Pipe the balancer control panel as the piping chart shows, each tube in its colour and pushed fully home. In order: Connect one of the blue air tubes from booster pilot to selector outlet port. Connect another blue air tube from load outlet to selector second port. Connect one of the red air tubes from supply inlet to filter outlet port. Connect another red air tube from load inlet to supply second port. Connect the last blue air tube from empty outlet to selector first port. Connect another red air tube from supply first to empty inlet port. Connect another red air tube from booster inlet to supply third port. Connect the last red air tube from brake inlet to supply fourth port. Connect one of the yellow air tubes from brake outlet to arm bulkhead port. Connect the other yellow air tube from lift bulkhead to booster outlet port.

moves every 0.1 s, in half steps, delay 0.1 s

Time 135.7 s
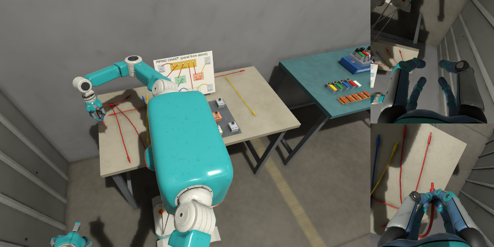C552 R390715422518597484402517494001t500497620i506500623m500512621r488500621e427674481 L416684278466583544481539410040t500527623i526500623m500473623r473500623e484674215

R517440399508440512500e427454432 L500522490
R514436401505440513500e432434429 L500522490
R516432401503440515500e441432427 L500524492
R516432401501442515500e446432420 L499524494
R513432400501442515500e455428412 L501524496
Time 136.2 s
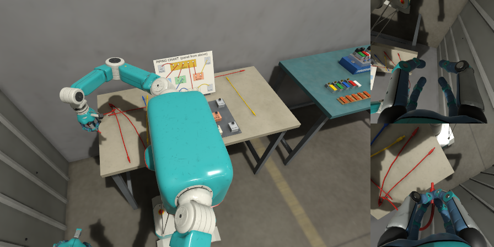C552 R393699395510599498418507443001t500497620i506500623m500512621r488500621e409658461 L415691275466583544481539410040t500527623i526500623m500473623r473500623e487677215

R509432397498442516500e462438407 L501524496
R511432396496440516500e472438407 L502526498502500500500
R515430399494440515500e481442412 L502524498
R522432404493440515500 L502524498
R525432409493440515500 L502524500
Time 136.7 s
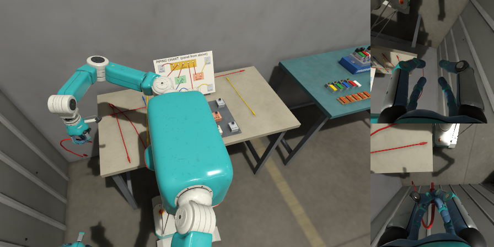C552 R396681368497600498460497408001t500497620i506500623m500512621r488500621e402643437 L415698274466583544481540410040t500527623i526500623m500473623r473500623e490681215

R528432414491440514500 L502524502
R530430414489440514500 L502524500
R529430416487440511500 L504524501
R527430416485440511500 L504526501
R525432417484440509500 L502526500
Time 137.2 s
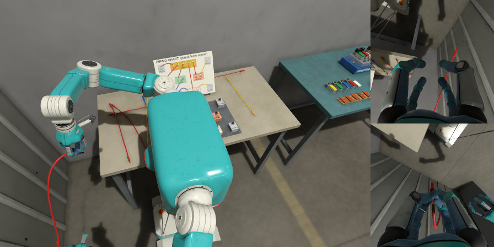C552 R403663344490598484516486402001t500497620i506500623m500512621r488500621e403635418 L415705275466583544481540410040t500527623i526500623m500473623r473500623e492684215

R522436423486444507500 L502522500
R516450440488456506500 L502516500
R511468461491472504500 L502510500
R506484483496486501500
R503492497
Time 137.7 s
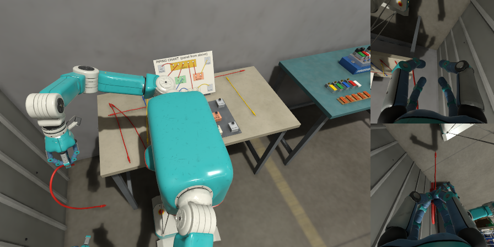C552 R407651328495596472553479418001t500497620i506500623m500512621r488500621e406632407 L415710274466583544481540410040t500527623i526500623m500473623r473500623e493686216

hold
hold
B499500499
B494500492
B486500481
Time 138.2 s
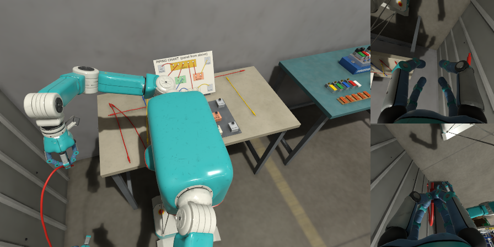C552 R407651328495596471554478418001t500497620i506500623m500512621r488500621e407631408 L415711275466583544480540410040t500527623i526500623m500473623r473500623e493686216

B478500472
R509494504 L507496504 B471499463
B464498452
L500498500 B457498439
R502498502 L500496502 B452498427
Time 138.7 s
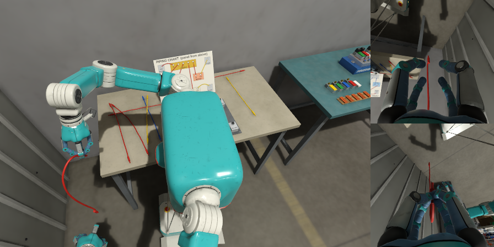C552 R419650340492596472543478413001t500497620i506500623m500512621r488500621e432632421 L420711287471583548470540413040t500527623i526500623m500473623r473500623e491686219

B448497417
B444497407
R502496500 B442497397
L502498502 B442496395
B442495394
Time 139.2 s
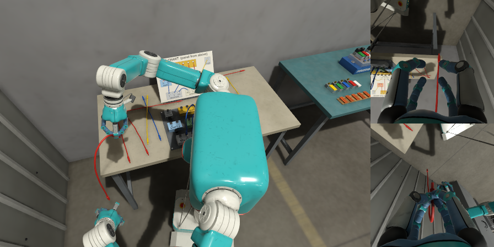C552 R447650362485596475522478405001t500497620i506500623m500512621r488500621e479632438 L435710309483583554450540423040t500527623i526500623m500473623r473500623e487687228

R500498500 B444494394
B448493398
B452491402
B457490408
B462489416
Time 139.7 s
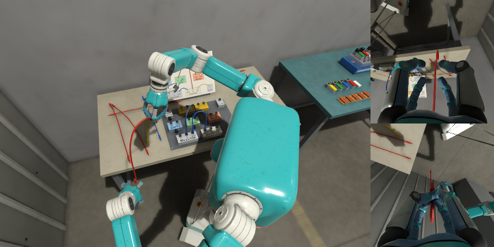C552 R479650378479596480496478402001t500497620i506500623m500512621r488500621e527632444 L454710331498583556432540438040t500527623i526500623m500473623r473500623e482687238

B468488426
R498498496 L498498496 B476487437
B483485447
B491485457
B499484463
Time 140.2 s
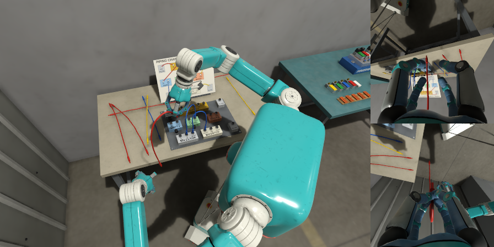C552 R495650384477596483483479404001t500497620i506500623m500512621r488500621e550632444 L463710341505583556424540448040t500527623i526500623m500473623r473500623e477686246

R498498504 L499498503 B507483471
B514483473
B520482474
B526481467
B530480458
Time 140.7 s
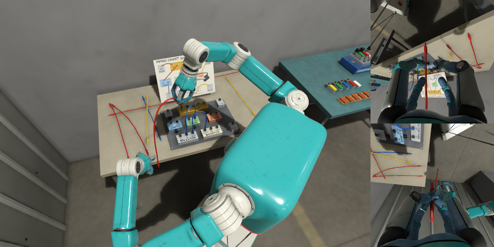C552 R497650403474596487466479408001t500497620i506500623m500512621r488500621e561632453 L459710366515583554416540463040t500527623i526500623m500473623r473500623e454686272

B533479450
B535477446
B536476447
B534474450
R503498500 B531472456
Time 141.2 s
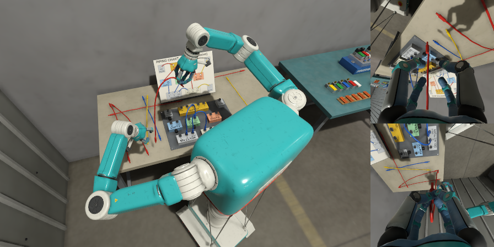C552 R500650436472596494444479420001t500497620i506500623m500512621r488500621e575632467 L453711409529583548409540486040t500527623i526500623m500473623r473500623e424686320

B527471467
B521469479
R500496496 B514467491
Rr522500485 B506466505
hold
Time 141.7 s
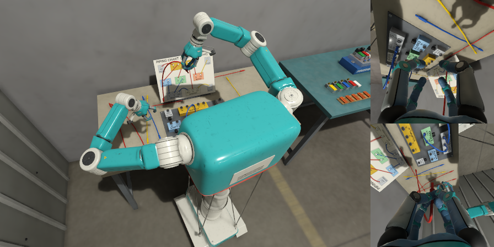C552 R505651457471596499431478431001t500497620i506500623m500512621r488500621e583632474 L455711439536583542408540501040t500527623i526500623m500473623r473500623e413686349

L502496490
hold
hold
hold
hold
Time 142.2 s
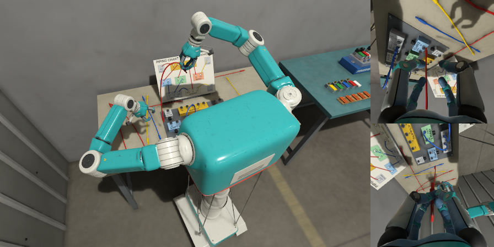C552 R503651455471596498434478428001t500497620i506500623m500512621r488500621e579632475 L453711435535583544408540498040t500527623i526500623m500473623r473500623e414686345

L500496496
hold
hold
hold
B500500500
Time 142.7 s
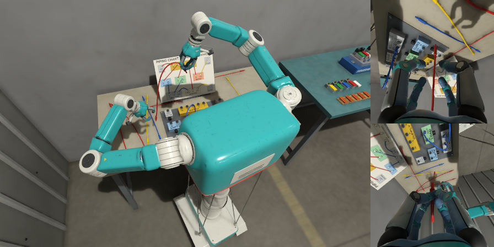C552 R503651455471596498434478428001t500497620i506500623m500512621r488500621e579632475 L453711435535583544408540498040t500527623i526500623m500473623r473500623e414686345

hold
hold
R506498501500502500500 L504498505500502500500
R512494495 L509494500
R504496496 L504496497
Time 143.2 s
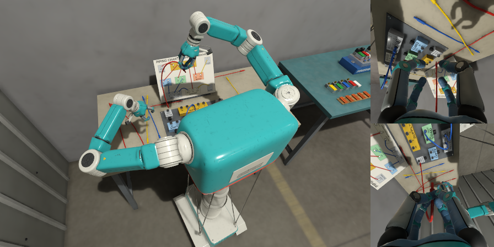C552 R503650456471596498433479429001t500497620i506500623m500512621r488500621e580632476 L453711436535583544408540498040t500527623i526500623m500473623r473500623e414687346

R496498498500498500500 L497498496500498500500
hold
hold
R503496495 L500496496
R500496496 L500498496
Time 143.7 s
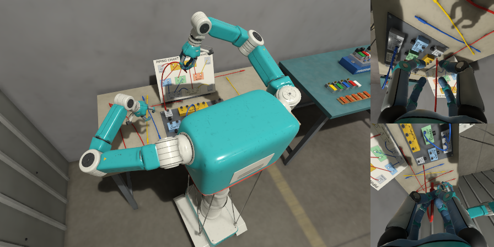C552 R503650455471596498433479429001t500497620i506500623m500512621r488500621e580632475 L453710435535583544408540498040t500527623i526500623m500473623r473500623e414686345

L499498497
hold
R501498498
hold
hold
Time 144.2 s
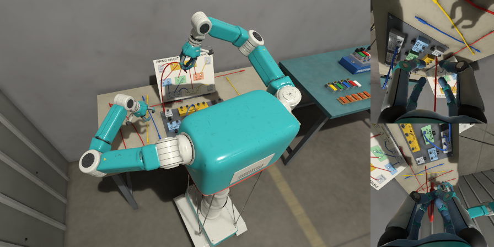C552 R503650455471596498433479429001t500497620i506500623m500512621r488500621e579632475 L453710435535583544408540498040t500527623i526500623m500473623r473500623e414686345

hold
hold
hold
hold
hold
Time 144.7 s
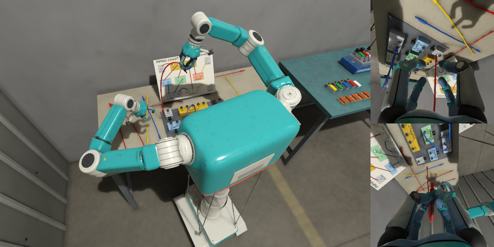C552 R503651455471596498433479429001t500497620i506500623m500512621r488500621e579632475 L453710435535583544408540498040t500527623i526500623m500473623r473500623e414686345

hold
hold
hold
hold
hold
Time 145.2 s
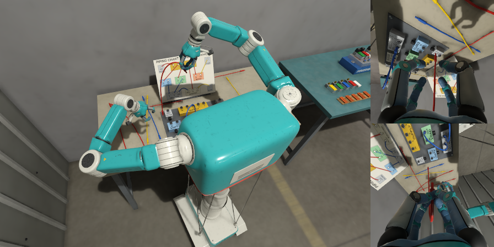C552 R503651455471596498433479429001t500497620i506500623m500512621r488500621e579632475 L453710435535583544408540498040t500527623i526500623m500473623r473500623e414686345

hold
hold
hold
hold
hold
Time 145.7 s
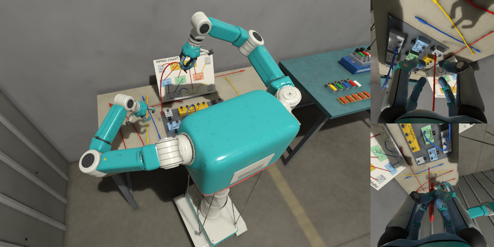C552 R503651455471596498433479429001t500497620i506500623m500512621r488500621e579632475 L453710435535583544408540498040t500527623i526500623m500473623r473500623e414686345

hold
hold
hold
hold
hold
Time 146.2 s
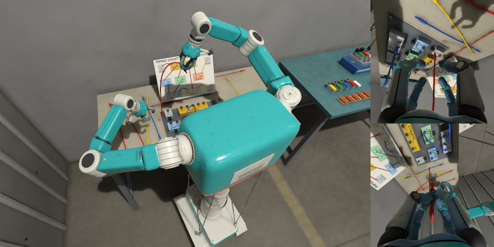C552 R503651455471596498433479429001t500497620i506500623m500512621r488500621e579632475 L453710435535583544408540498040t500527623i526500623m500473623r473500623e414686345

hold
hold
hold
hold
hold
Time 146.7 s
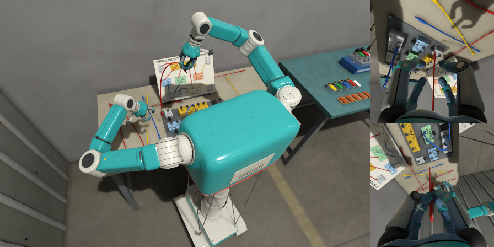C552 R503651455471596498433479429001t500497620i506500623m500512621r488500621e579632475 L453710435535583544408540498040t500527623i526500623m500473623r473500623e414686345

hold
hold
hold
hold
L507516508t500498500i499500500m500502500r501500500
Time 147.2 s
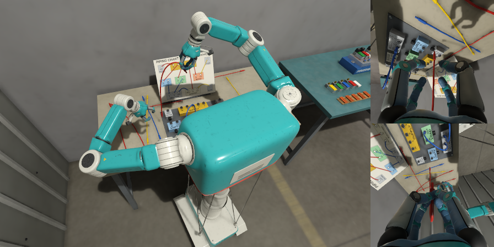C552 R503651455471596498433479429001t500497620i506500623m500512621r488500621e579632475 L453710435535583544408540498040t500527623i526500623m500473623r473500623e414686345

L514538521503500499500t500496499i495500499m500505499r505500499
L520556532504498500500t500488495i483500493m500517493r517500493
L523566538504498500500t500496499i495500499m500505499r504500499
L529570541504498500500t500491496i488500495m500513495r512500495
L532568543506498501500t500505503i508500504m500493504r493500504
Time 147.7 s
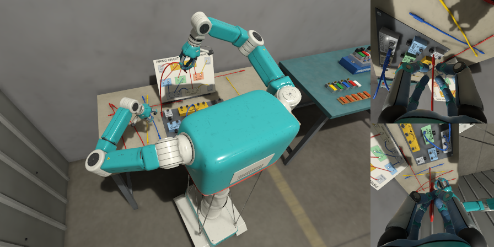C552 R503651455471596498433479429001t500497620i506500623m500512621r488500621e579632475 L457724443535581546409541498022t500519621i517500620m500483620r483500620e418697351

L538558550
L540544554503500499500
L532522543i504500501r496500501
L523508525502500501500t500501500m500498500
L511500510
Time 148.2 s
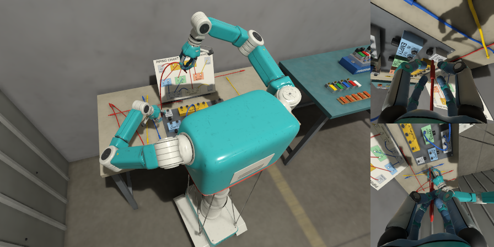C552 R502651455471596498433479429001t500497620i506500623m500512621r488500621e579632475 L466736456535580549409541498032t500523623i523500623m500477623r477500623e425704361

hold
L501496498
hold
hold
Rm500476483
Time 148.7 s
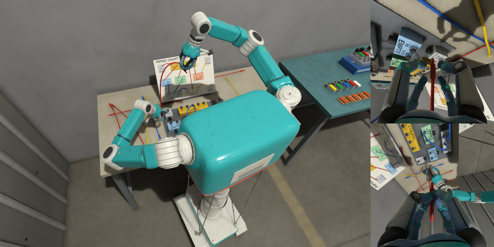C552 R502651455471596498433479429001t500497620i506500623m500512621r488500621e579632475 L467736456535580549409541499033t500523623i524500623m500477623r477500623e425705362

hold
hold
hold
hold
hold
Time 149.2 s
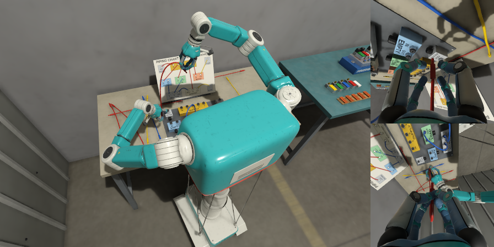C552 R502651455471596498433479429001t500497620i506500623m500512621r488500621e579632475 L467736456535580549409541498033t500523623i524500623m500477623r477500623e425705362

hold
hold
hold
hold
hold
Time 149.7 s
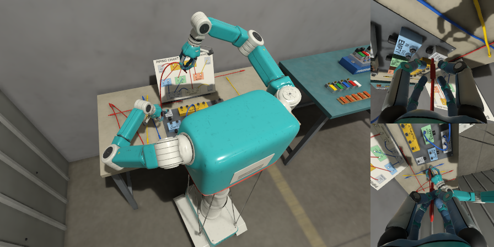C552 R502651455471596498433479429001t500497620i506500623m500512621r488500621e579632475 L467736456535580549409541498033t500523623i524500623m500477623r477500623e425705362

hold
hold
hold
hold
hold
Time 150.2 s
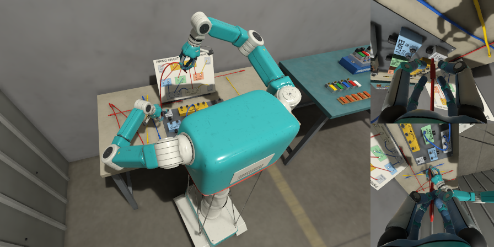C552 R502651455471596498433479429001t500497620i506500623m500512621r488500621e579632475 L467736456535580549409541498033t500523623i524500623m500477623r477500623e425705362

hold
hold
hold
hold
hold
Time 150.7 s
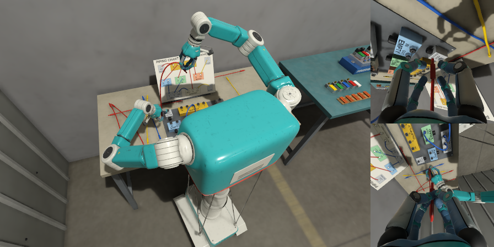C552 R502651455471596498433479429001t500497620i506500623m500512621r488500621e579632475 L467736456535580549409541498033t500523623i524500623m500477623r477500623e425705362

hold
hold
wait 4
Lt500496500i497500500m500503500r503500500
Lt500495500i495500500m500505500r505500500
Lt500495500i495500500m500505500
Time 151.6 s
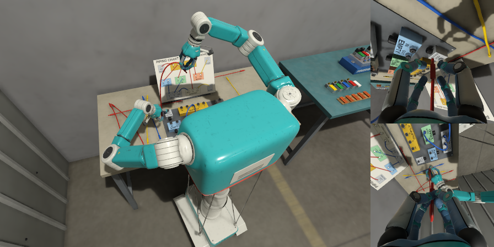C552 R502651455471596498433479429001t500497620i506500623m500512621r488500621e579632475 L467736456535580549409541498028t500520623i522500623m500479623r479500623e425705362

Lt500495500i495500500m500505500r505500500
Lt500495500i495500500m500505500r505500500
Lt500495500i495500500m500505500r505500500
Lt500495500i495500500m500505500r505500500
Lt500495500i495500500m500506500r505500500
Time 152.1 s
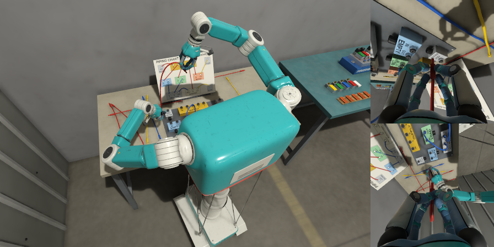C552 R502651455471596498433479429001t500497620i506500623m500512621r488500621e579632475 L467736456535580549409541498014t500513623i515500623m500485623r485500623e425705362

Lt500495500i494500500m500506500r505500500
Lt500495500i494500500m500506500r506500500
Lt500500499i494500499m500501499r501500499
Lt500489493i485500491m500517490r515500491
Lt500479485i472500478m500531477r529500478
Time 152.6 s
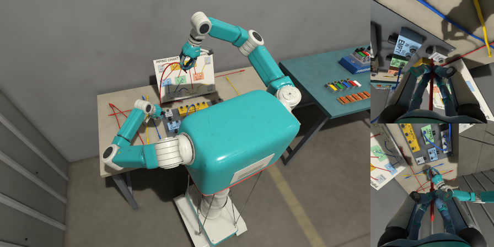C552 R502651455471596498433479429001t500497620i506500623m500512621r488500621e579632475 L467736456535580549409541498007t500510623i510500624m500489624r489500623e425705362

Lt500472478i464500464m500539464r538500465
Li465500466r536500467
Li466500467m500537465
Li466500468
hold
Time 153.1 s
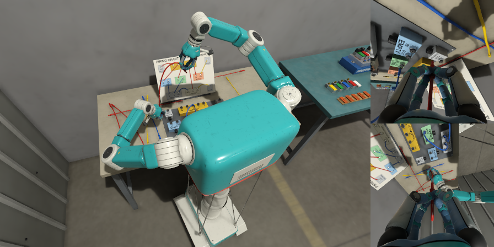C552 R502651455471596498433479429001t500497620i506500623m500512621r488500621e579632475 L467736456535580549409541498004t500508622i508500622m500490623r490500622e425705362

hold
hold
hold
hold
hold
